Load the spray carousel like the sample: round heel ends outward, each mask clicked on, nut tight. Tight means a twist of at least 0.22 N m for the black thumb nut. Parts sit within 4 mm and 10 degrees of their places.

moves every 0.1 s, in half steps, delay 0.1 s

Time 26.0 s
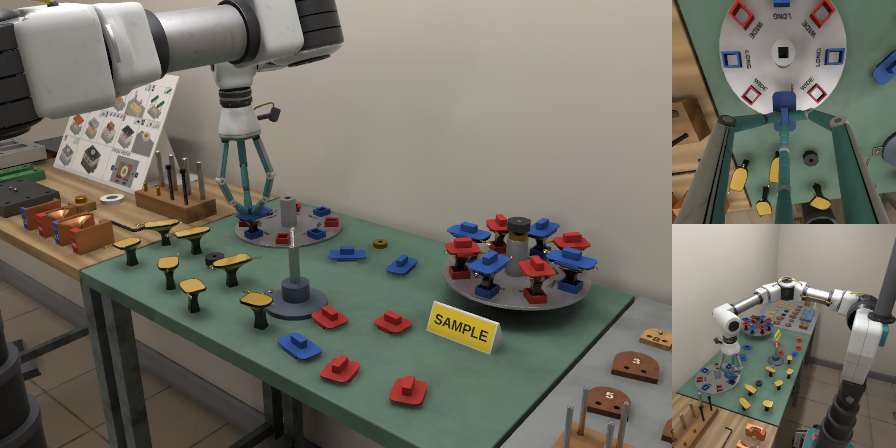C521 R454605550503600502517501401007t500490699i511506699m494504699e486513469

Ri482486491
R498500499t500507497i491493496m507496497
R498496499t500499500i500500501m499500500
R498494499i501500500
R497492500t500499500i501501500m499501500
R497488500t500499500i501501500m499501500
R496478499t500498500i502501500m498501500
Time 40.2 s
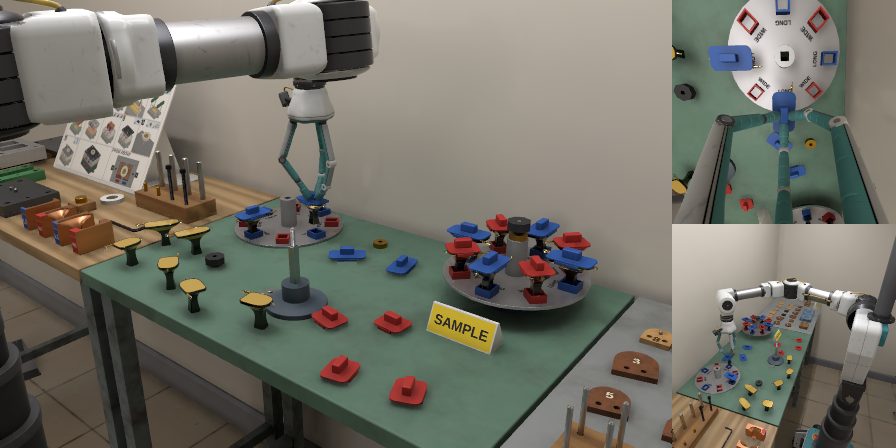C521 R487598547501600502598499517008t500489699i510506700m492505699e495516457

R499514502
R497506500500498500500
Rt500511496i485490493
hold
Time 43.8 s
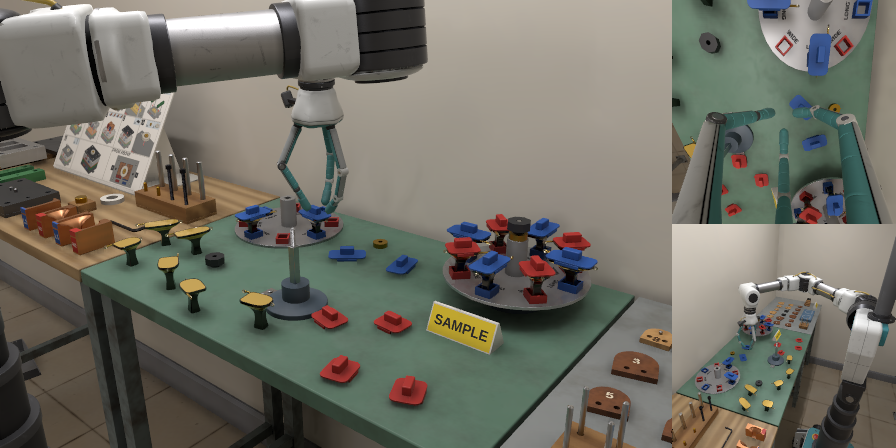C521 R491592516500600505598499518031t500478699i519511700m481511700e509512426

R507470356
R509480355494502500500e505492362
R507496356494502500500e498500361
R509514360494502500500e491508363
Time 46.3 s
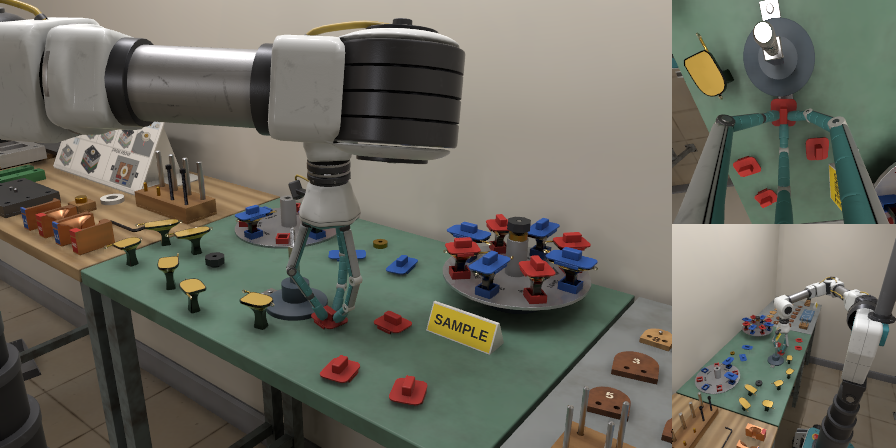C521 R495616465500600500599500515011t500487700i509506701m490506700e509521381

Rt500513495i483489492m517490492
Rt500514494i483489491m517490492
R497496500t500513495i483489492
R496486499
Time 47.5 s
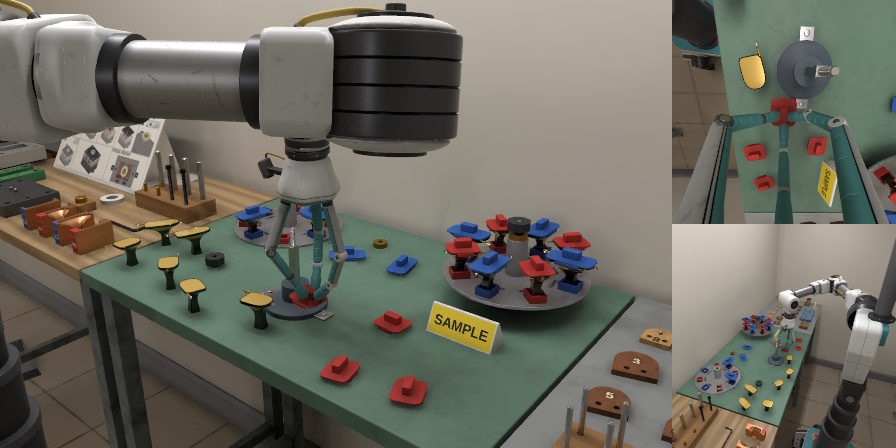C521 R487605462499600502593500536008t500488699i508506699m492505699e507518376

R468472485502474501500
R481486492
hold
hold
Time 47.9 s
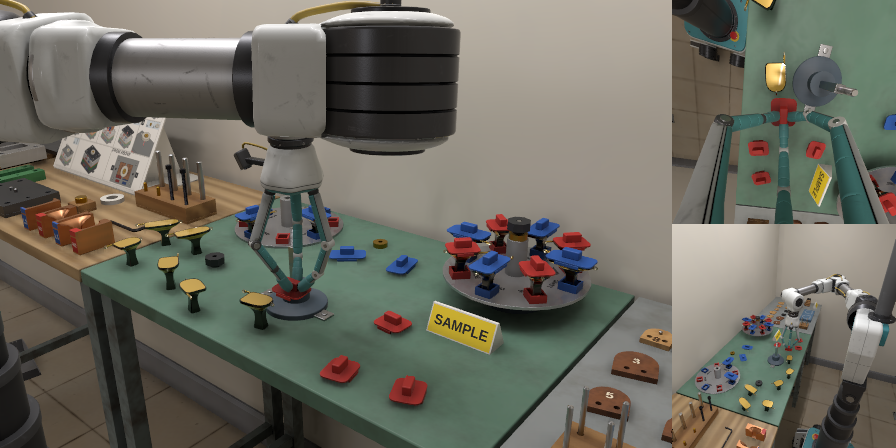C521 R482601459499600503587500549008t500488699i508506699m492505699e507517373

hold
R479500506498498499500i484487492m516492493
R463504513497496497500
R439508522495496493500e517494560
R427510527495494490500
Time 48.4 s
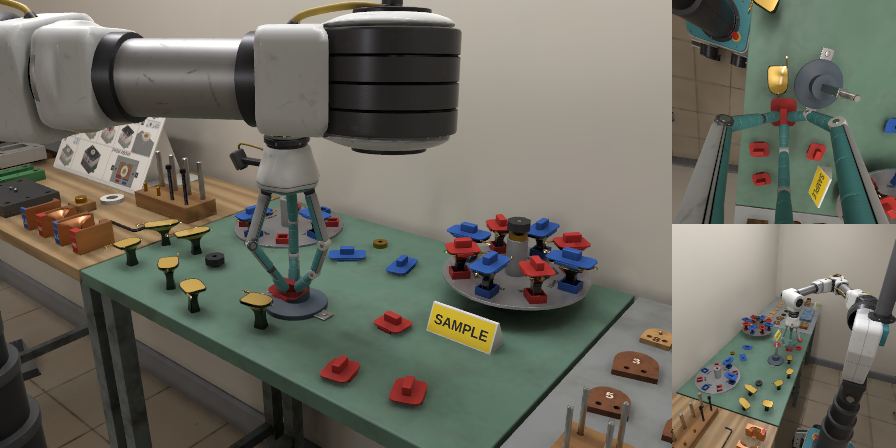C521 R480601460499600502587500550008t500488699i508506699m492505699e507517375

R432512524495494490500
R446512517
R467508508
R482504503
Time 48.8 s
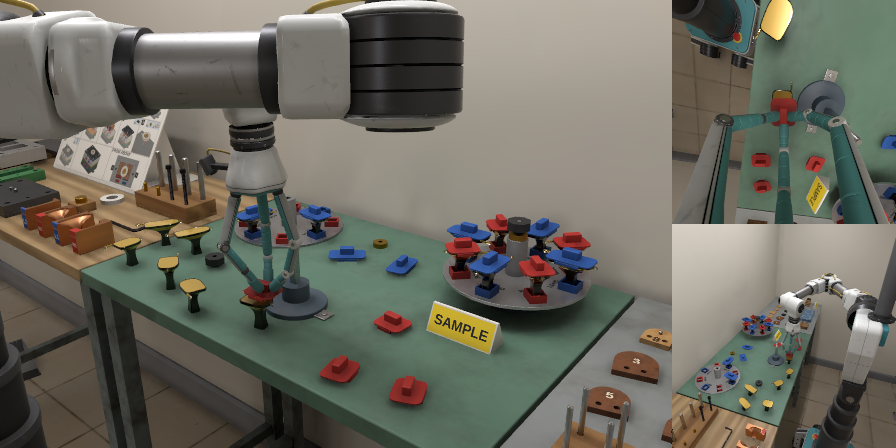C521 R471603464503600500585497552008t500488699i508506699m492505699e510516387

hold
hold
hold
R499500502
R499504502498502499500
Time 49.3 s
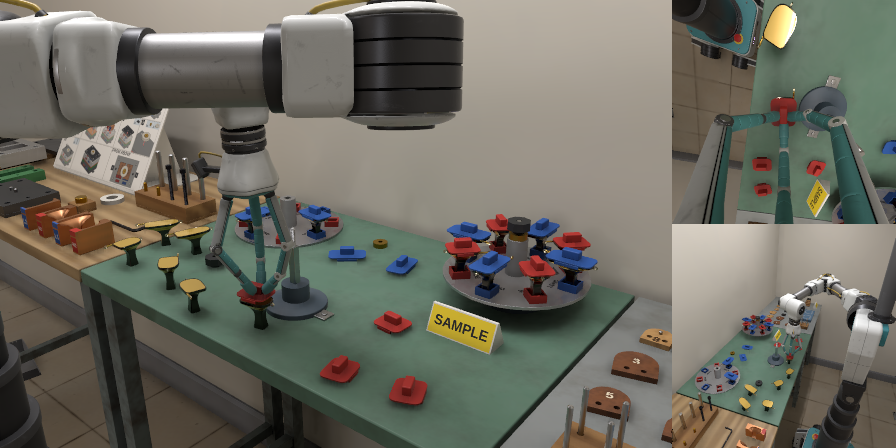C521 R469604464504600500585497553008t500488699i508506699m492505699e510516389

R499508502
R497510503
R497512503
R497512500
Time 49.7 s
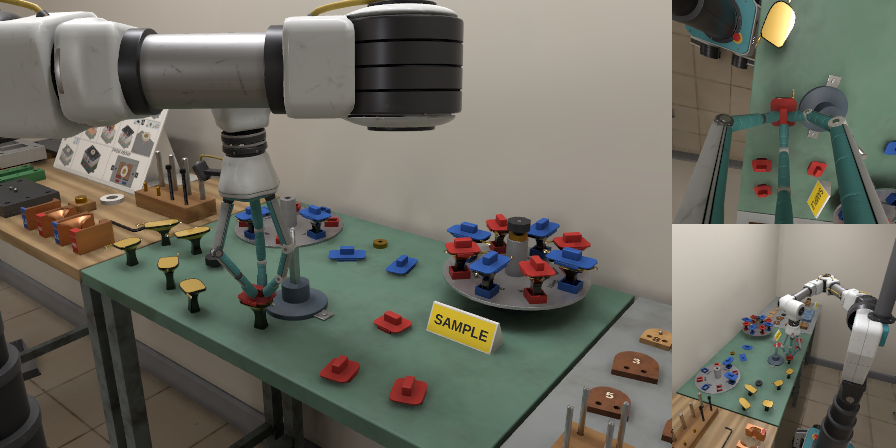C521 R469605464504600499585497552008t500488699i508506699m492505699e511517390

R497514500
R497516500
R497520500
R497524500
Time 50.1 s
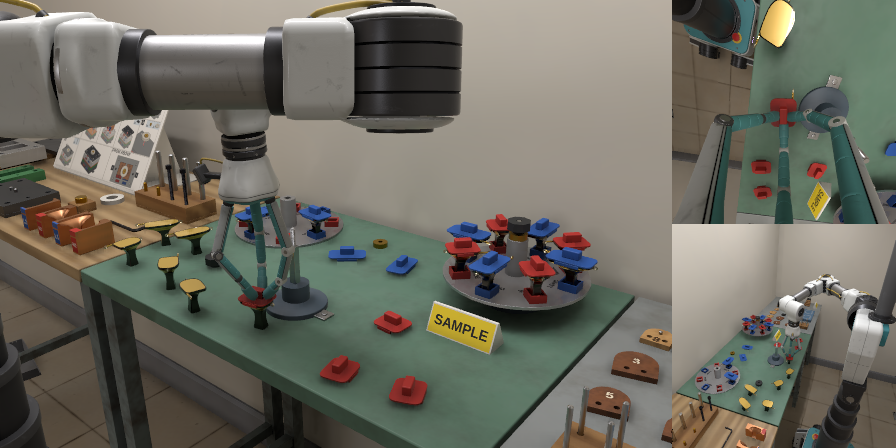C521 R469606464504600499585497552008t500488698i508505699m492505698e511517391

R497526500i484490493m516491493
hold
hold
hold
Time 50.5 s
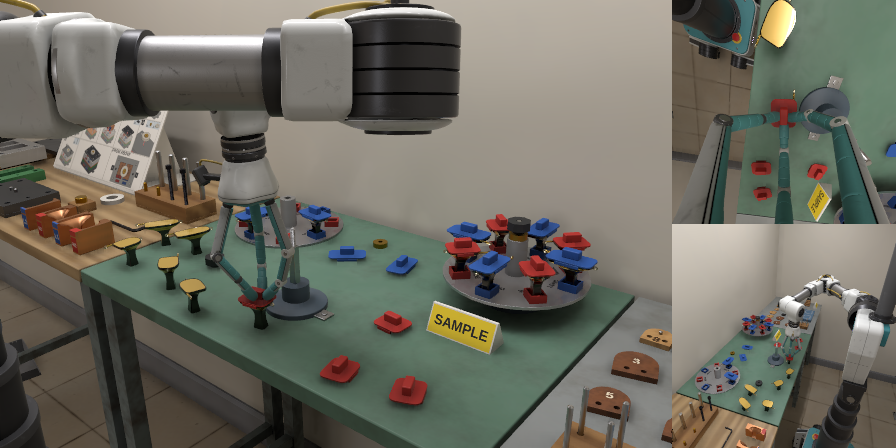C521 R469607464504600499585497552008t500489698i508506698m492505698e511518391

R500498503499502502500
R499468507498504499500
R500434524498512499500
R498404546500518500500e501456533
R497400574500530500500e502450562
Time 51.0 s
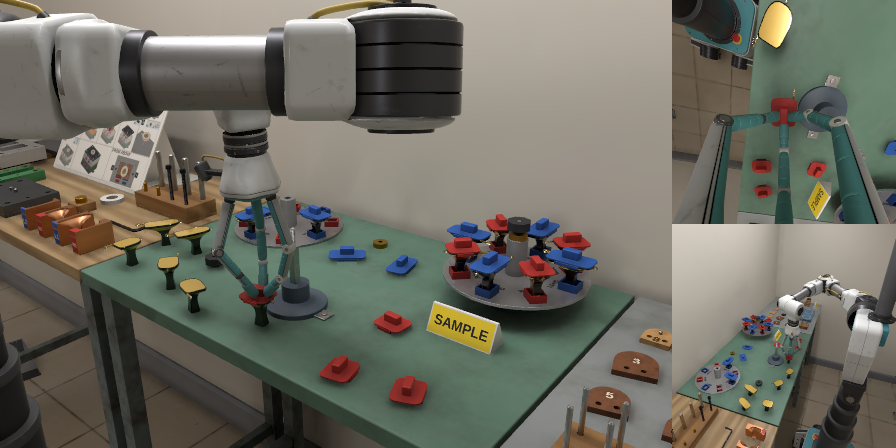C521 R469604465504600498586498550008t500488698i508506699m492505698e511517391

R498416598500540500500
R498440619500548500500
R499462628500552500500
R499482633500554500500
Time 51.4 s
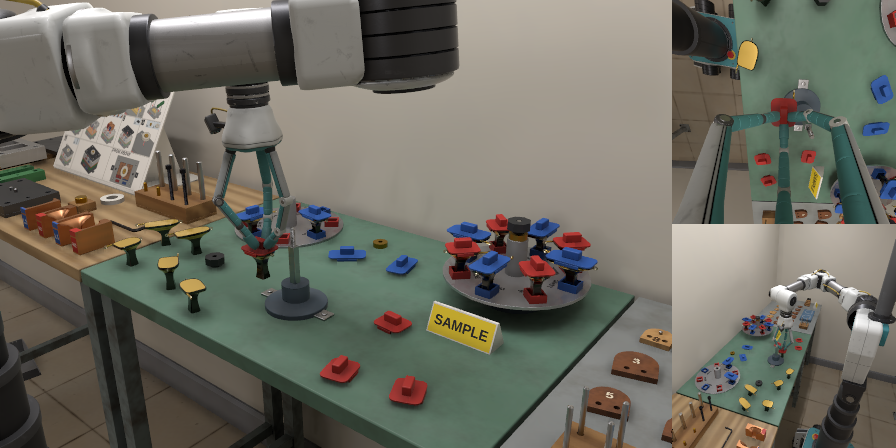C521 R470590478503600498594498534008t500488698i508506699m492505698e511510404

R501494635501554498500
R499506633501556498500
R499512633501556498500
R499516633501556498500e470510609
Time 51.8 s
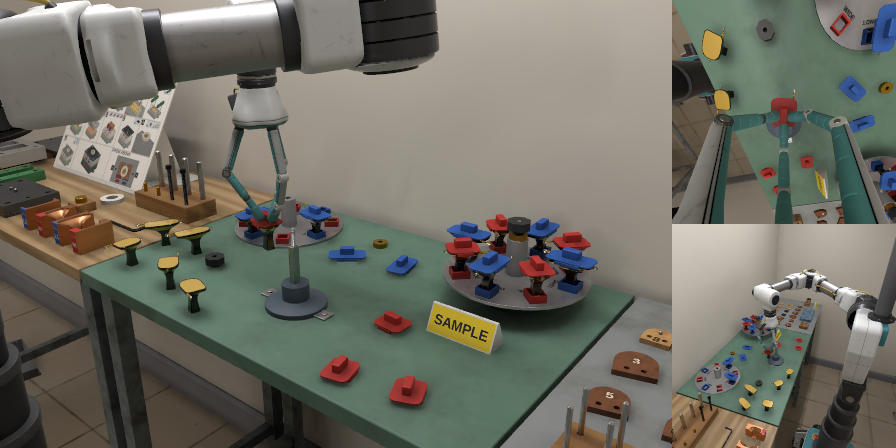C521 R470589499502600496600498505008t500488698i508506699m492505698e509509423

R501520635501554498500e466512605
R502522633501554498500e459512607
R500526632501554498500
R500528629504552498500i483489493m515491495
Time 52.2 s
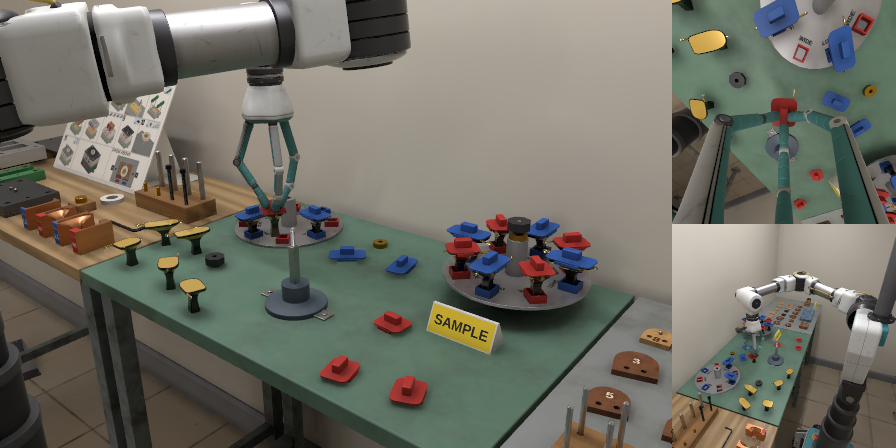C521 R470592519501600495597498476008t500488698i508506699m492505698e504511441

R499532618504548498500
R500536589504538498500
R499536560501526498500
R498526530
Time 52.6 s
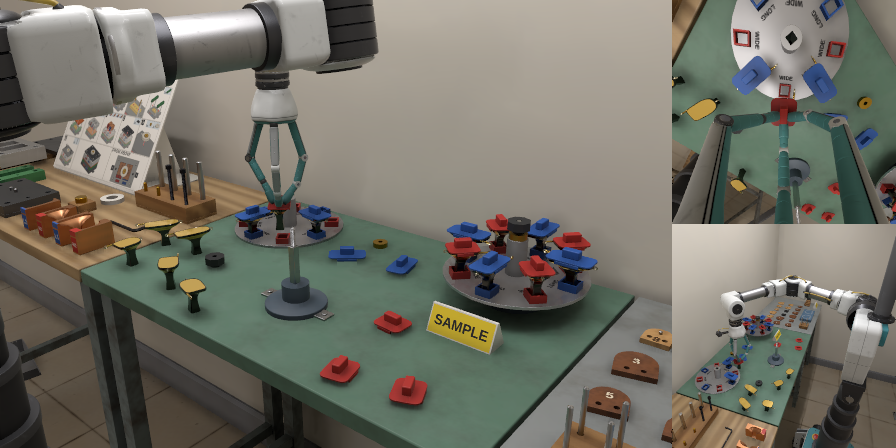C521 R471597538500600496587498451008t500488698i508506699m492504699e496514456

hold
hold
Rm516492493
R497498500501500498500
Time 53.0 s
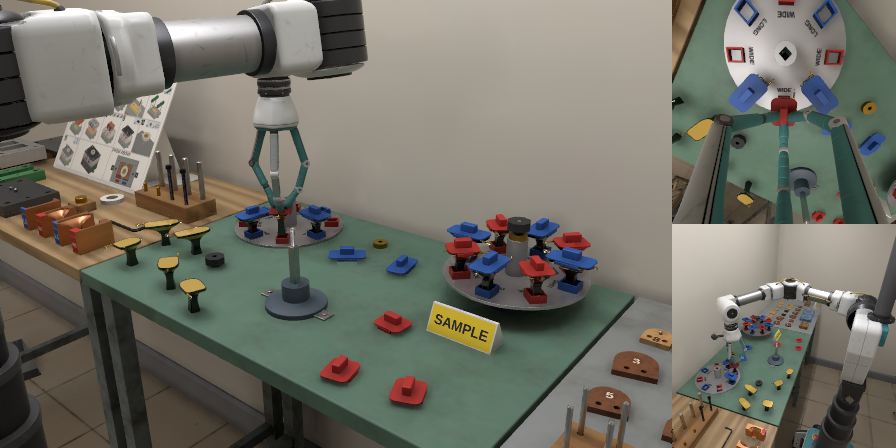C521 R471600542500600496584498446008t500488698i508506699m492504699e494516460

hold
hold
hold
R499502502498498499500
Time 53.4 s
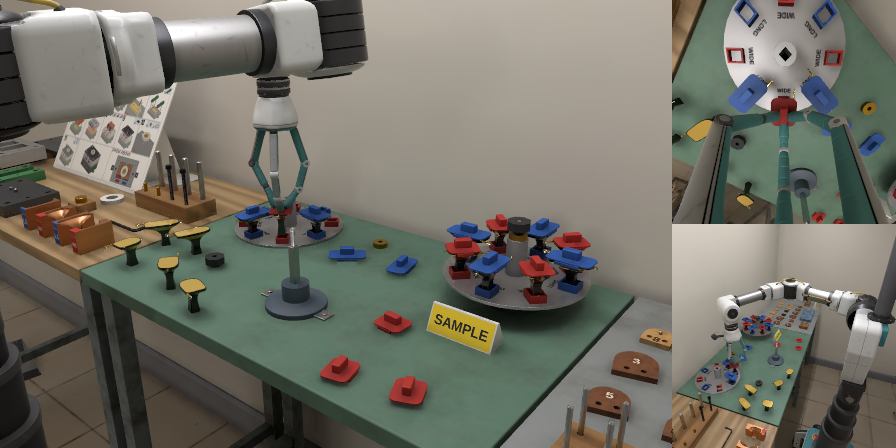C521 R471600542501600496584498446008t500488698i508506699m492505699e494516459

R499506502
R499510502
R499512502498498499500
R497512500
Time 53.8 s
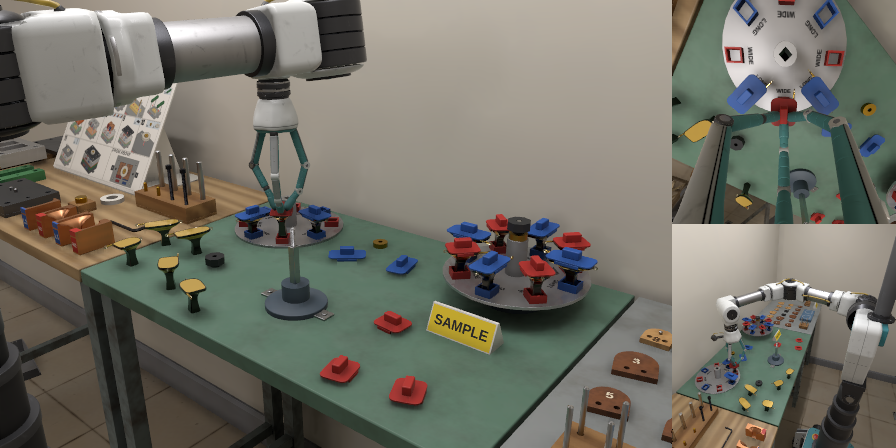C521 R471602542501600496585497447008t500488698i508506699m492505699e493517460

R497514500
R497514500
R497512500
R497508500
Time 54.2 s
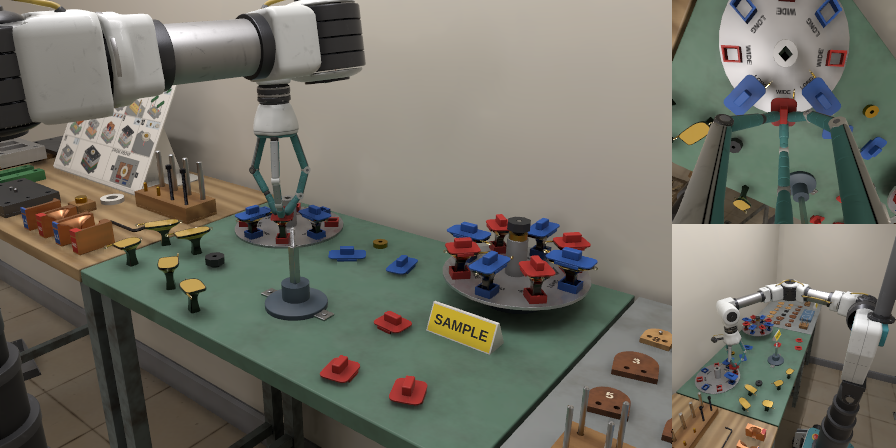C521 R471604542501600495585496447008t500488698i508506699m492505699e493518461

hold
Ri483488492m516491493
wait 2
Rt500506498i491494496m508496497
R497496500t500501500i499500500m500500501
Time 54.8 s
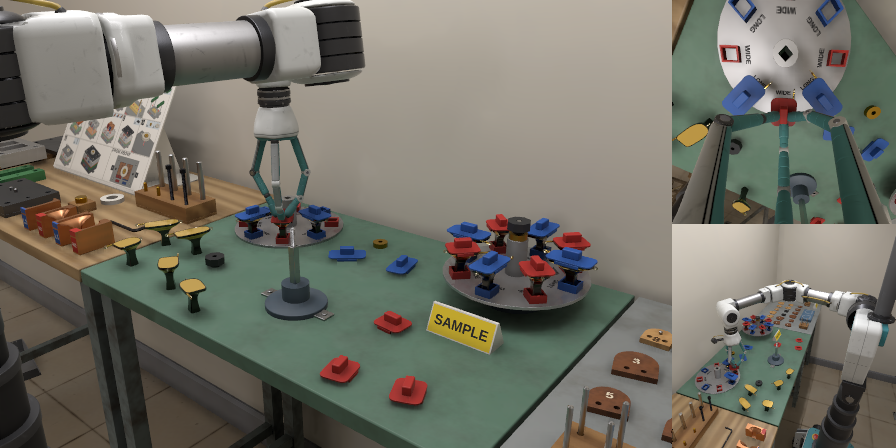C521 R471605542501600495585496447008t500488698i508506699m492505699e493518461

R497494500t500499500i501501500m499501500
R497492500t500499500i501501500m499501500
R497484500t500498499i501500499m499501499
R497474500t500497500i502501500m498501500
R498468511500498500500t500491500i509504500m491505500
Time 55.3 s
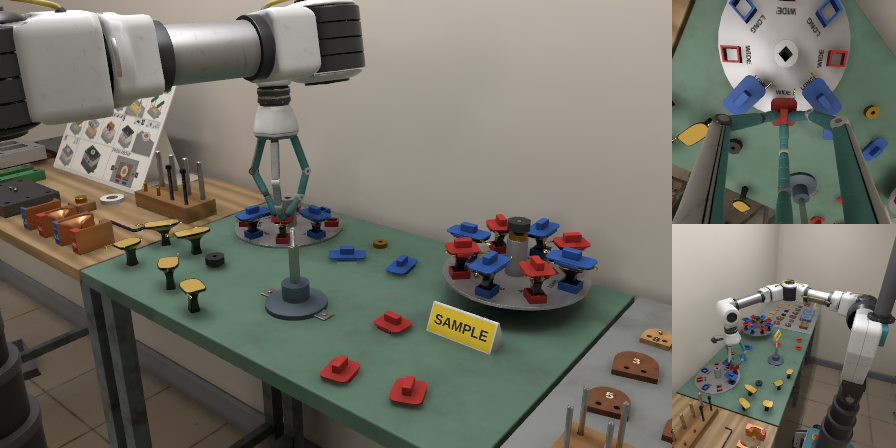C521 R471604542501600495585496447013t500486698i510508699m490506699e493518461

R500466531502498501500t500486501i514507500m486508500
R502470565504494501500t500487501i513506500m487507500
R503476595506490502500t500494500
R503486608507490501500t500498500m497502500
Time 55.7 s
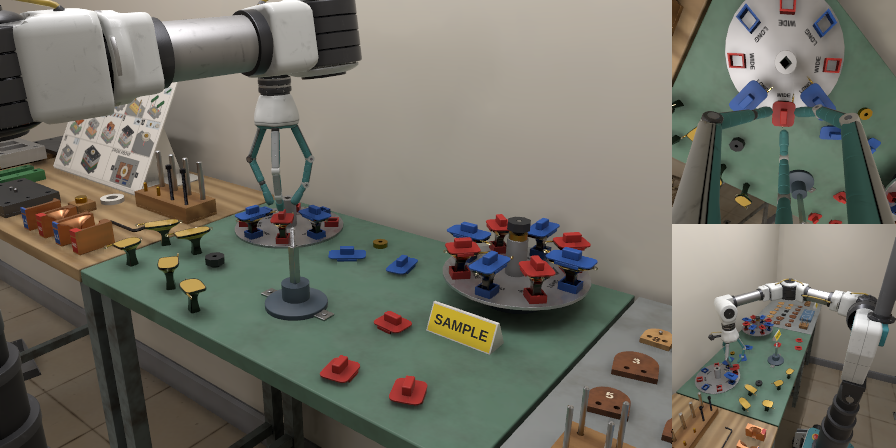C521 R471600546501600496585497448042t500471699i523514699m477513699e491516463

R502498605507490501500
R500510577506492500500
R501518548
R499518523
